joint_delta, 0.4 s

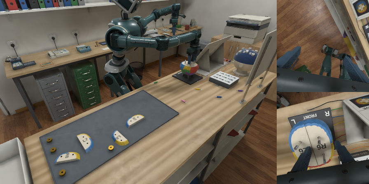R joints 89 0 -85 51 -94 90 -95, 569 24 140, 3 5 -100, 55 83 6, 61. L joints 123 72 -98 114 -71 106 -125, 368 331 284, 0 0 -100, 19 -98 0, 110. Torso joints 365. Base. Camera 531 -1229 642, -26 79 -56, 95 31 -2

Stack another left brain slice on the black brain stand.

R516567511605513524539500 L500499500500501500502500
